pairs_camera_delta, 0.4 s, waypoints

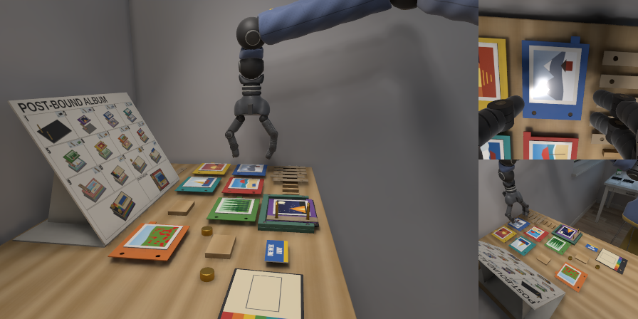R 42 -26 1048, 2 98 21, 99 1 -14, 83, tips 0 -54 177, 15 52 178, -15 52 178. Base. Camera 295, -1 -97 -23

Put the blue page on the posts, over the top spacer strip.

position x=-3 y=+8 z=+19 rotation rx=+0.7 ry=+0.0 rz=+0.1 grip=-1 thumb thumb_x=+0 thumb_y=+0 thumb_z=+0 index index_x=+0 index_y=+0 index_z=+0 middle middle_x=+0 middle_y=-1 middle_z=+0 | base forward=+0 left=+0 turn_left=+0.0
